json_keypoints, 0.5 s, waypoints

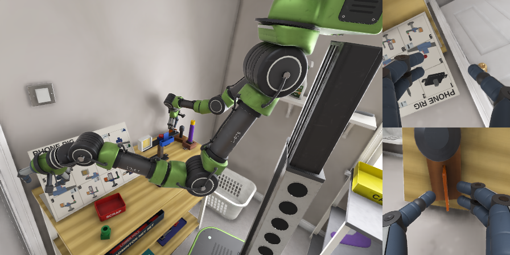R 633 -371 85, -1 1 -100, -1 100 1, 30, tips 0 -24 145, 12 23 146, -12 23 146. L 646 498 266, 55 -4 -83, 57 75 34, 62, tips 0 40 146, 12 -39 147, -12 -39 147. Base. Camera 70 772 776, 31 -83 -47, -90 -41 13
{"right": {"points": [634.5, -372.2, 205.5, 633.2, -395.9, 85.3, 632.5, -346.4, 85.7], "thumb": [0.0, -23.8, 145.1], "index": [11.5, 22.7, 146.1], "middle": [-11.5, 22.9, 146.1]}, "left": {"points": [580.5, 503.0, 365.6, 669.8, 529.1, 279.4, 623.1, 467.0, 251.7], "thumb": [0.0, 40.5, 145.7], "index": [11.5, -39.1, 146.7], "middle": [-11.5, -39.2, 146.6]}, "base": [0.0, 0.0, 0.000]}

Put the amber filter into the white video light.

{"right": {"points": [633.7, -370.2, 199.6, 632.8, -386.1, 79.6, 632.4, -354.4, 79.6], "thumb": [0.0, -14.2, 145.7], "index": [11.5, 14.5, 146.9], "middle": [-11.5, 15.4, 146.8]}, "left": {"points": [581.5, 503.3, 365.8, 670.7, 529.4, 279.4, 623.9, 467.3, 251.7], "thumb": [0.0, 40.7, 145.4], "index": [11.5, -39.4, 146.3], "middle": [-11.5, -39.7, 146.3]}, "base": [0.0, -0.1, 0.000]}
